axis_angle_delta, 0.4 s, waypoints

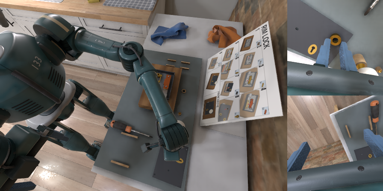R 329 -145 296, 0 1 -100, 0 100 1, 110. L 591 52 60, 0 1 -100, -45 89 1, 20. Base. Camera 577 -42 656, -27 39 -88, 89 44 -7

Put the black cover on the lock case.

left position: 0.1 0.1 -1.2; gripper: 4.0
base: 0.0 0.0 0.0
